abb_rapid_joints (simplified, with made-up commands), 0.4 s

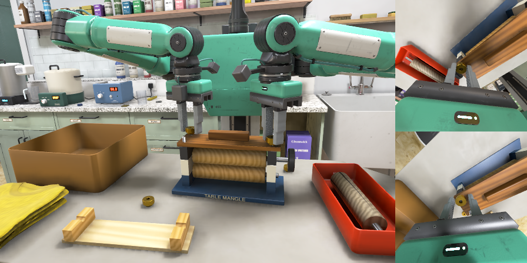R joints 112 35 -104 116 -74 81 104, 489 -110 147, -1 0 -100, 45 89 0, 35. L joints 90 29 -79 101 -88 100 -165, 564 87 148, 0 0 -100, -84 -55 0, 25. Torso joints 607. Base. Camera 1138 32 334, -94 -18 -29, -17 98 -5
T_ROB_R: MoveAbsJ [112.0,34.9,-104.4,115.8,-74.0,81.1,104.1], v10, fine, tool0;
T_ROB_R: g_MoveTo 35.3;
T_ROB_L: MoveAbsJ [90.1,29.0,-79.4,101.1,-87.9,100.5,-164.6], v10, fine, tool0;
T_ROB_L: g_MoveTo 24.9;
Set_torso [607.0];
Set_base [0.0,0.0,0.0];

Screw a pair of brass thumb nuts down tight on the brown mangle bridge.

T_ROB_R: MoveAbsJ [108.5,35.6,-100.4,115.7,-75.9,84.1,49.2], v40, fine, tool0;
T_ROB_L: MoveAbsJ [90.2,29.1,-79.6,101.2,-87.9,100.4,-151.1], v10, fine, tool0;
T_ROB_L: g_MoveTo 34.9;
Set_base [-0.1,-0.1,0.0];
